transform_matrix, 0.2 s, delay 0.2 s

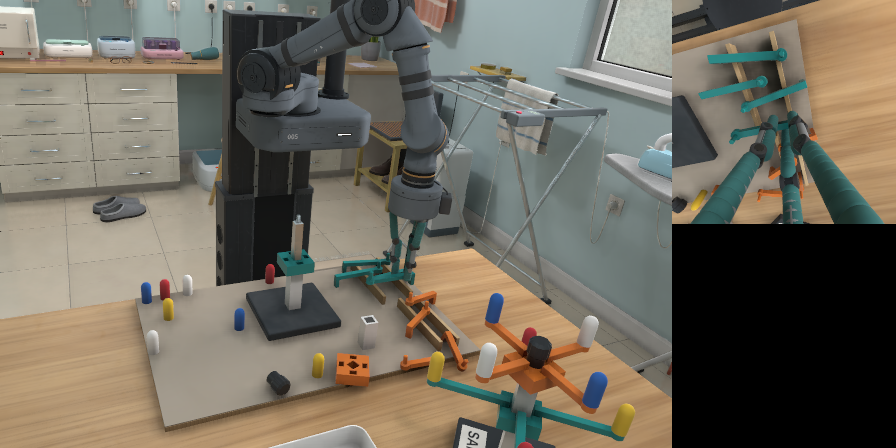R 467 122 890, 0 0 -100, -49 87 0, 18. Base. Camera 1320 -473 1467, -81 40 -43, 41 91 9
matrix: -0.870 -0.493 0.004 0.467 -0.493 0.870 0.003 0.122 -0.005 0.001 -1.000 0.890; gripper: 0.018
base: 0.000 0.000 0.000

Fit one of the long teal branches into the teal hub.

matrix: -0.959 -0.284 0.011 0.455 -0.284 0.959 0.005 0.074 -0.012 0.002 -1.000 0.921; gripper: 0.010
